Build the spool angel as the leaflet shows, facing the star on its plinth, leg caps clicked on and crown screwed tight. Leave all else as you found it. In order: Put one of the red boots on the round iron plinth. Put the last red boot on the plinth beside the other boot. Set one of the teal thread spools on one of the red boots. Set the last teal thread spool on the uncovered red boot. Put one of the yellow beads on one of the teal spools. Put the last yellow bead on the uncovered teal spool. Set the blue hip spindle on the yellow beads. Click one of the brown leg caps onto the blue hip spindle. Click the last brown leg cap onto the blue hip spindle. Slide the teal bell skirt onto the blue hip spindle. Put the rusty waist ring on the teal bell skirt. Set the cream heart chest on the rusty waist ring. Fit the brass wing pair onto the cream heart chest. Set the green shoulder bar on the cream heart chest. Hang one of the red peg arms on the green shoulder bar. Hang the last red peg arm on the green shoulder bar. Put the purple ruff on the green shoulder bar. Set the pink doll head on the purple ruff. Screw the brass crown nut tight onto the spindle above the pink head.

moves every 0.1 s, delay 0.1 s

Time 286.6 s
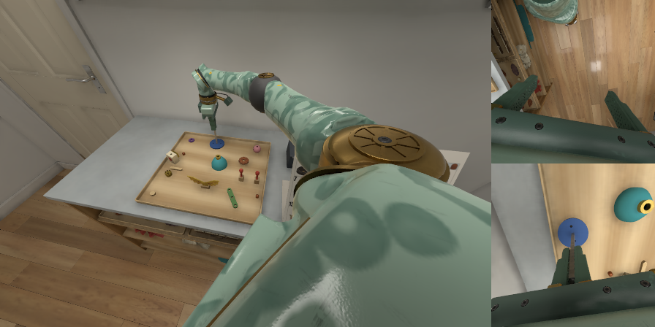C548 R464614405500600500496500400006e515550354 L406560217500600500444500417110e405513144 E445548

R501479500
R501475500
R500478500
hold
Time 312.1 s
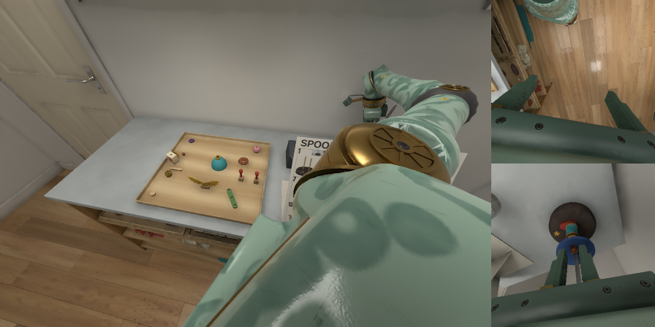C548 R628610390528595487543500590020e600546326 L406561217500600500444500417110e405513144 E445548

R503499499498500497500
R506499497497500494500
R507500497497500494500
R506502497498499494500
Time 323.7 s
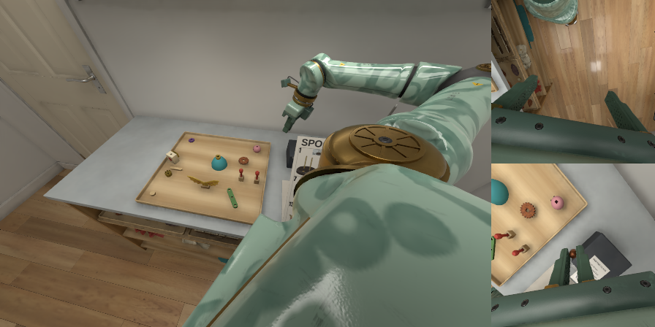C548 R543596380482597515565500576012e603536323 L406561217500600500444500417110e405513144 E445548

R563485505500502499500
R563484505e511493473
R562483504e508493477
R562482502500501500500e506492479
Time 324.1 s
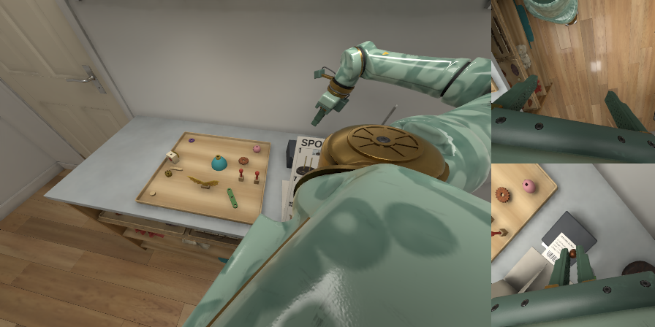C548 R569590382483597515566500575012e610532309 L406561217500600500444500417110e405513144 E445548

R562481500500502500500e504489483
R561481498500502499500e503490485
R561480496500502499500e502490488
R561479495
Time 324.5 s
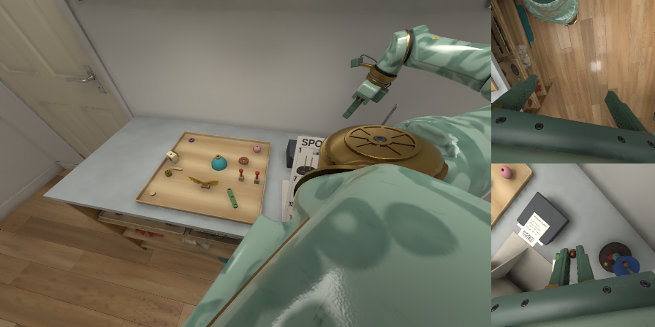C548 R595582382483597516568500573012e612528302 L406560217500600500444500417110e405513144 E445548

R561479493500501500500
R560479492500501499500
R560478492500502499500
R560479492
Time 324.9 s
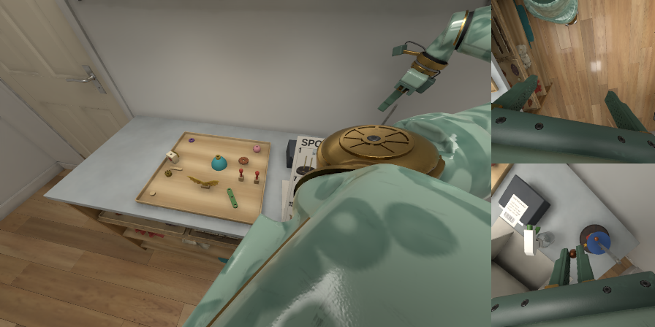C548 R620573380483597516569500572012e611523300 L406561217500600500444500417110e405513144 E445548

R558486493500501500500
R547511498500501499500
R531539504500501499500
R513557510
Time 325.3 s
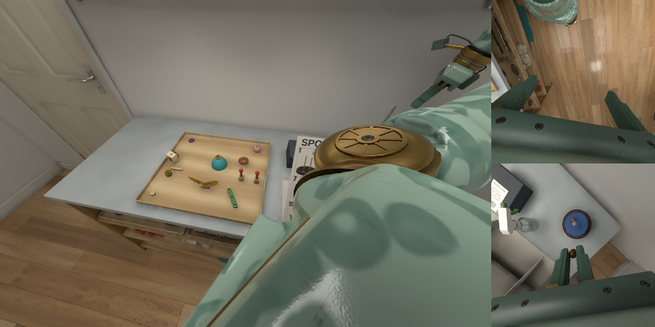C548 R642573378483597517571500571012e608522309 L406561217500600501444501417110e405513144 E445548

R499562512e501538508
R491559511e502535503
R490551510e499530504
R493537507
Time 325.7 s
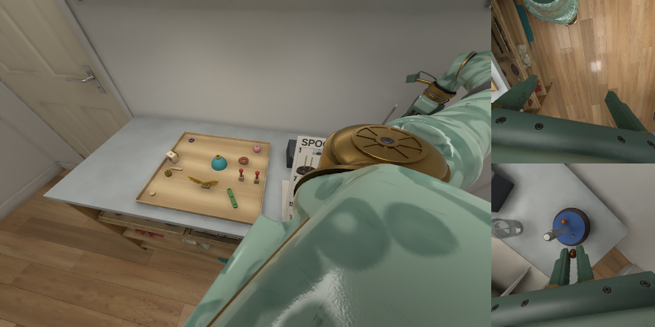C548 R641597382483597517571500570012e608536314 L406560217500600500444500417110e405513144 E445548

R495524505
R498512502
hold
hold
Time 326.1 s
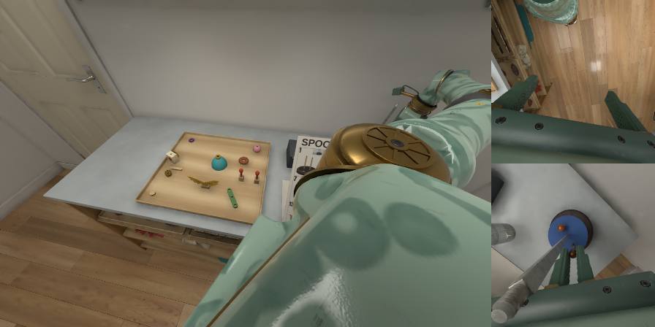C548 R640606384484597517571500570012e607543316 L406560217500600500444500417110e405513144 E445548

hold
R499501500
R499503501
R499504501
R498505502
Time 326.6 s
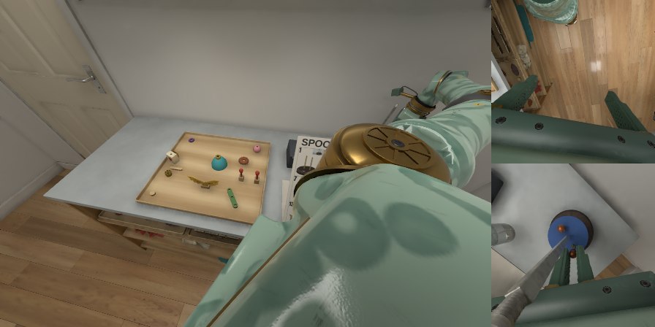C548 R639607384484597517571500570012e607543316 L406560217500600500444500417110e405513144 E445548

R498505501
R498505501
R499505501
R499505501
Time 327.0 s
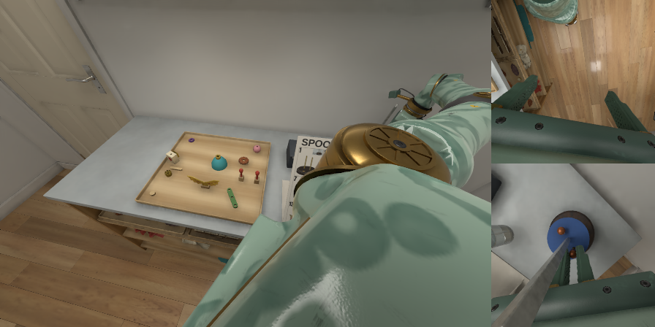C548 R639609385484597517571500570012e607545316 L406560217500600500444500417110e405513144 E445548

R500505501
R500505500
R500504500
hold
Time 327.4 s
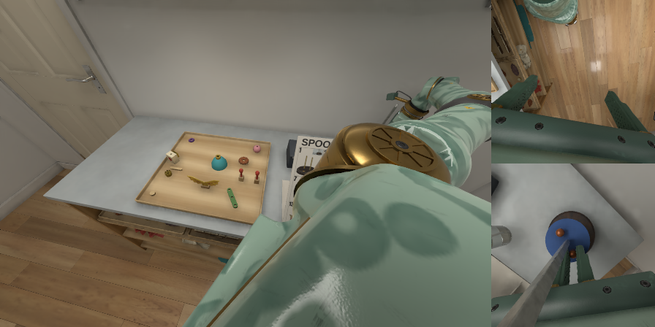C548 R639611385484597517571500571012e606546317 L406560217500600500444500417110e405513144 E445548

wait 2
R500500500
R500501500500500500510
R500501500500500500508
hold
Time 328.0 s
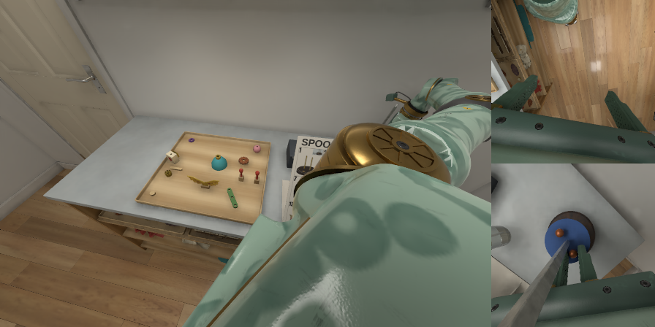C548 R639612385484597517571500570022e606546318 L406560217500600500444500417110e405513144 E445548

hold
R500499499
R500495499
R501490499
R503490496
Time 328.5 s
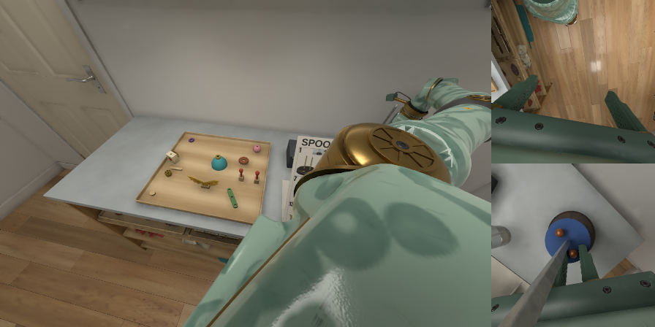C548 R639611385484597517571500570020e606546317 L406560217500600500444500417110e405513144 E445548

R505494493
R505498494
hold
hold
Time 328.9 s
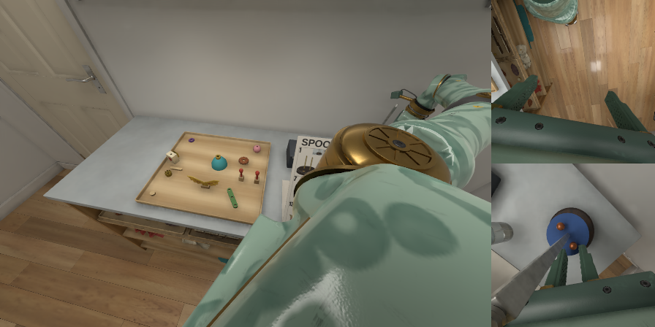C548 R640609383484597517571500570020e607544316 L406560217500600500444500417110e405513144 E445548

R500500500500500500480
hold
hold
hold
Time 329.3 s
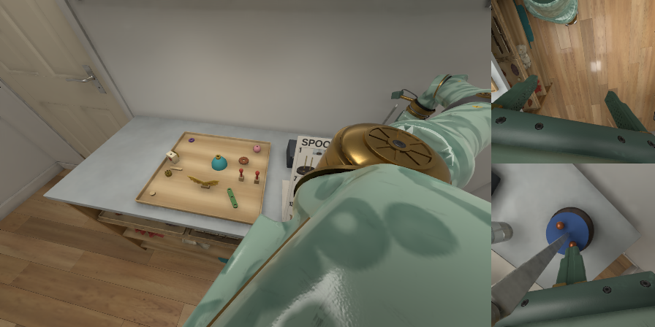C548 R640609383484597517571500570000e607544316 L406560217500600500444500417110e405513144 E445548

hold
R499503501
R499506501
R499507502
R499506501
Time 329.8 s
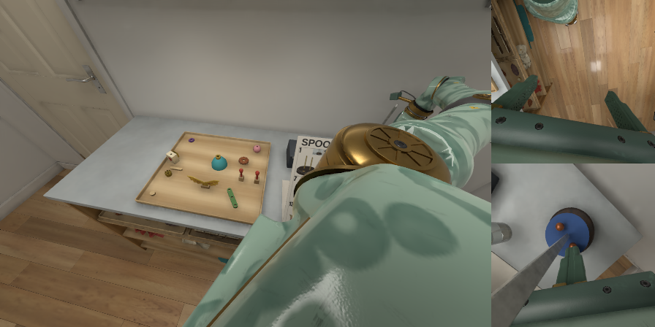C548 R640610383484597517571499570000e607545316 L406560217500600500444500417110e405513144 E445548

R498508502
R498510502
hold
R498510502
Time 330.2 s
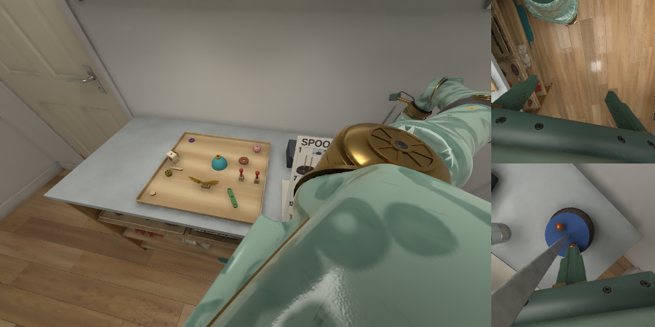C548 R640610384484597518571499570000e607546317 L406561217500600501444501417110e405513145 E445548

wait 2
R499506502
R500502501
R500499500
R501496500500500500520
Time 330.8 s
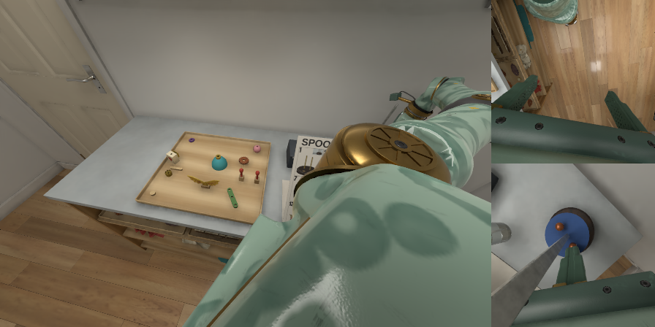C548 R640610384484597517571499570000e607545316 L406560217500600500444500417110e405513144 E445548

R501495499
hold
hold
R499500501
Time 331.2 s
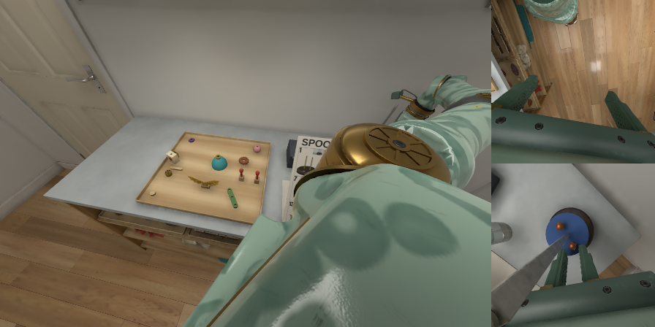C548 R640609383484597517571499570020e607544316 L406560217500600500444500417110e405513144 E445548

R497502503
R494504506
R495507505
R498508503
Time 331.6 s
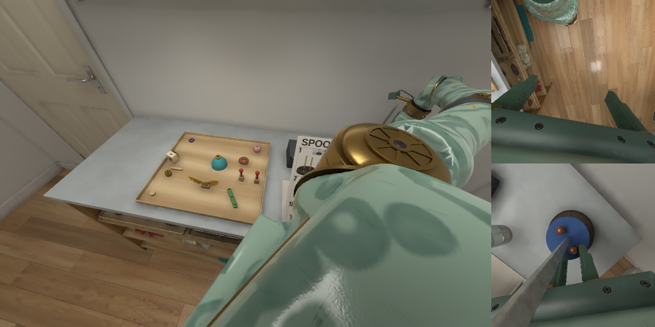C548 R639610385484597517571499570020e607545316 L406560217500600500444500417110e405513144 E445548

R500505500
hold
hold
hold
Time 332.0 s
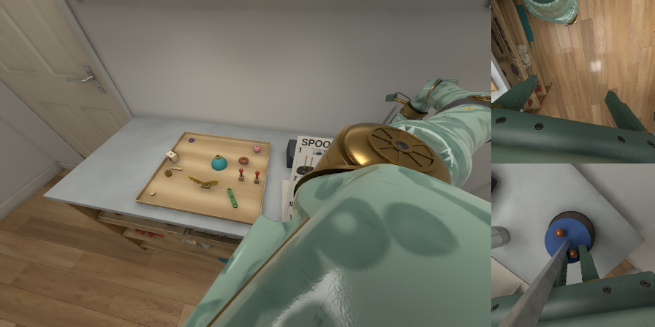C548 R638612385484597517571499570020e606546317 L406560217500600500444500417110e405513144 E445548

R500500500499500500480
hold
R500500500500500500500
hold
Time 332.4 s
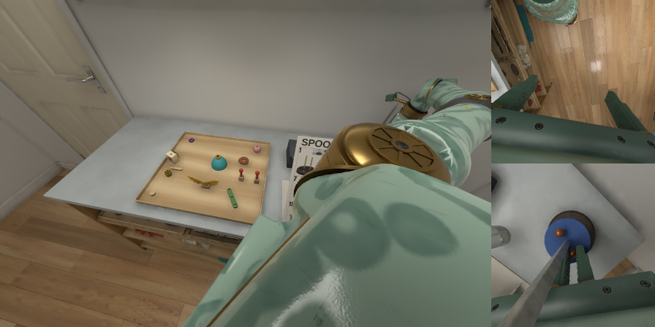C548 R638612385484597516571500570012e606546318 L406560217500600500444500417110e405513144 E445548

R500499500
R500498500
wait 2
R500499500
R500499500500500500510
R500500500500500500508
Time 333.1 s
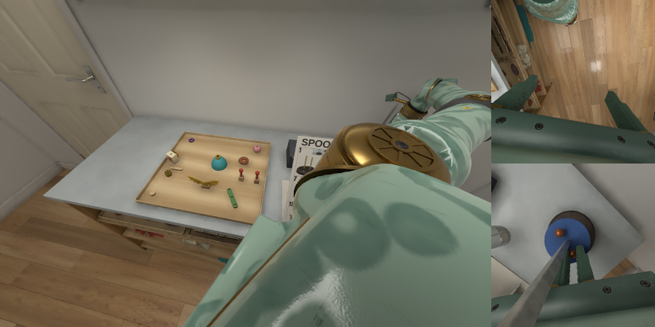C548 R638612385484597517571500570012e606546318 L406560217500600500444500417110e405513144 E445548

hold
hold
R500498499
R500492500
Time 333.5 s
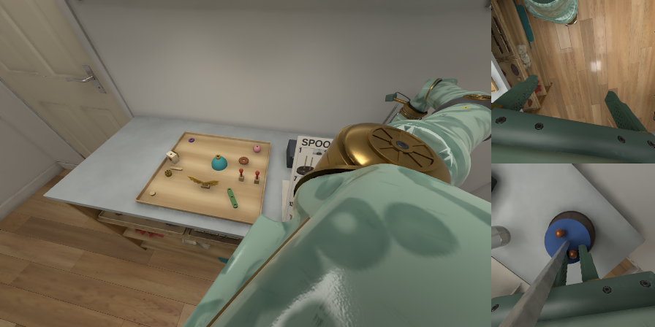C548 R639612385484597517571500570020e606546318 L406560217500600500444500417110e405513144 E445548

R500484500
R500471500
R500459499e504481495
R500447500e501474496
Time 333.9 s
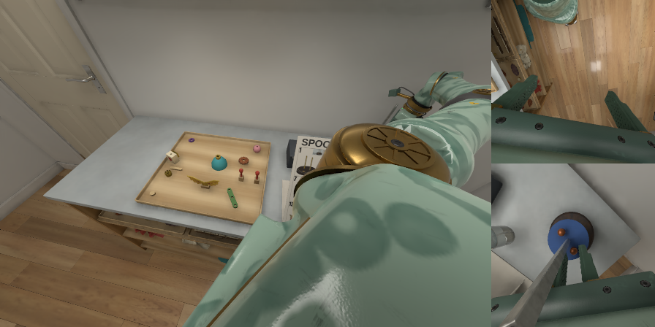C548 R639606385484597517571500570020e606542317 L406560217500600500444500417110e405513144 E445548

R499440500
R493437500501498501500
R484440500501496501517
R468452501501492502500
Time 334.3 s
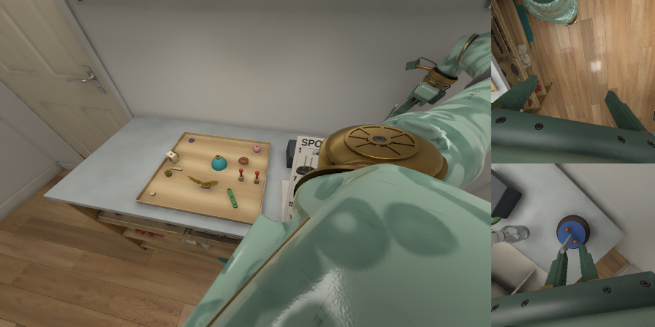C548 R638583385484597517571500571020e606530315 L406561217500600500444500417110e405513144 E445548

R452466500502489502500
R441485500502486503500e508493476
R436498499502485504500
R434506500502484504500
